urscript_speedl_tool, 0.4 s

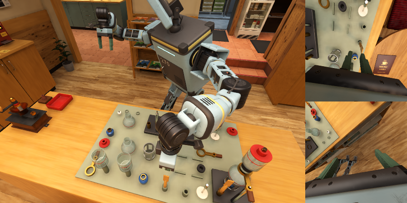R -334 420 1015, -6 95 -30, -79 14 60, 110. L 52 537 243, 2 100 0, -26 0 -97, 24. Base. Camera 750, -1 68 73, 100 1 0

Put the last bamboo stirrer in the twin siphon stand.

speedl(in_tool([0.000, 0.000, 0.000, 0.00, 0.00, 0.00]), a=5) # right
rq_move(0) # right
speedl(in_tool([0.003, 0.050, 0.055, 0.01, -0.03, 0.00]), a=5) # left
rq_move(199) # left
set_base([0.000, 0.000, 0.000])
